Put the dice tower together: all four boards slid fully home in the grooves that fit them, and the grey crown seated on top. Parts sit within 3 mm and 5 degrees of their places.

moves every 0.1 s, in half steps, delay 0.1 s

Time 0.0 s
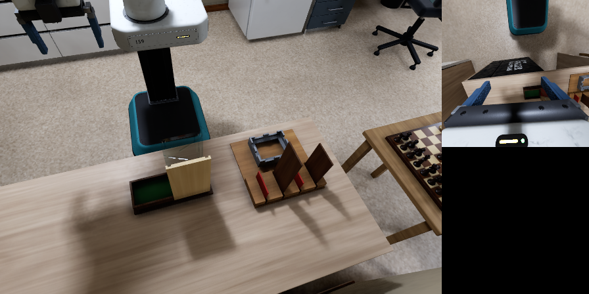C558 R421598374501600499597500526110e433497456

hold
B504500500
B512500500
B524500500
B534500500
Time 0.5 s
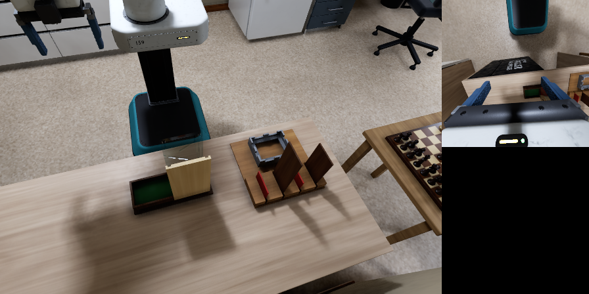C558 R421598371501600499597500526110e434497454

B540500500
B542500500
B539500500
B531500500
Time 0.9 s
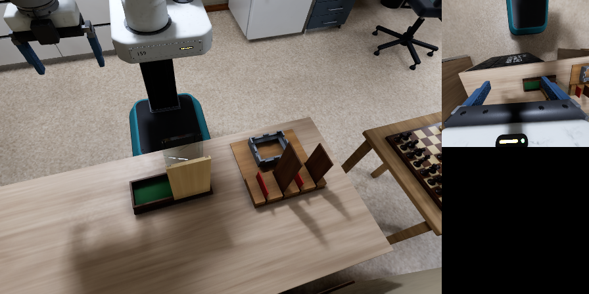C558 R425598356501600499597499526110e438497440

B519500500
hold
hold
hold
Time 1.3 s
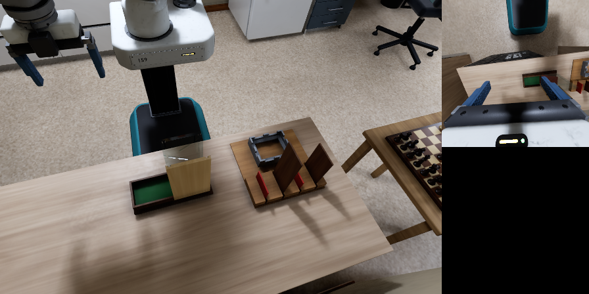C558 R427598349501600499597499526110e440497432

hold
hold
hold
hold
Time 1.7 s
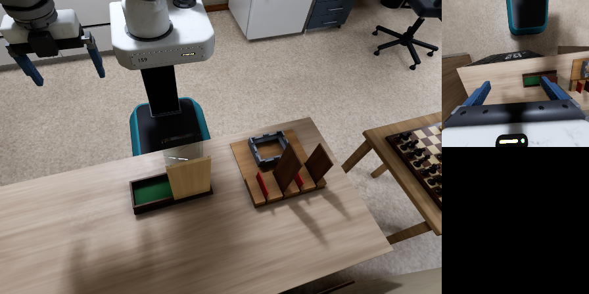C558 R427598349501600499597499526110e440497431

hold
R523508494500500500460
R549516488500500500460
R580526481500500500460
R598528479500500500460
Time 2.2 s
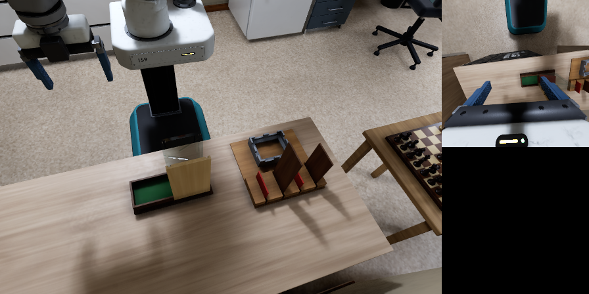C558 R433600348501600499597500526103e441497430

R608530478500498498460
R612530478500498498460
R613530475500498498460
R613530473500498498460
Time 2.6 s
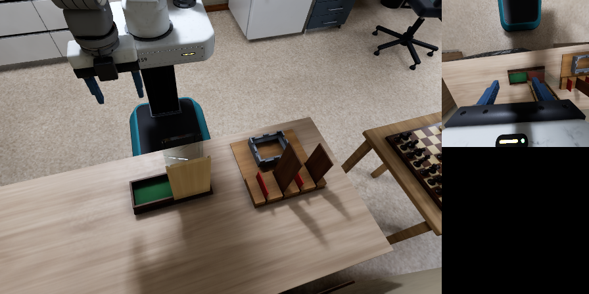C558 R455606344501600500596499527067e446499424

R613532473501498498463
R613532473
R613534473
R611534474499500496500
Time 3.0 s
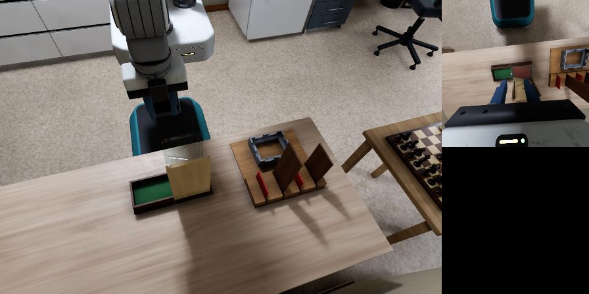C558 R477612339501600501596499528031e454503415

R609536474499498496500
R609540472
R608544470500498498500
R608546470
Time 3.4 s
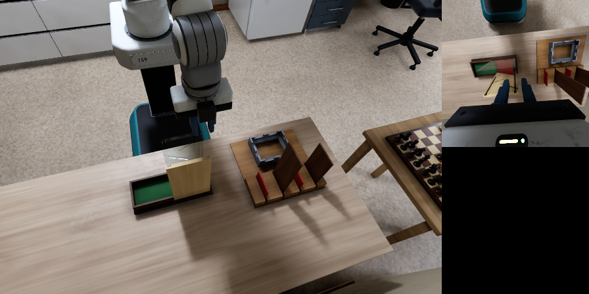C558 R499620333502600501596498528025e464510405

R604548471
R602552472499498496500
R600560470
R594566470
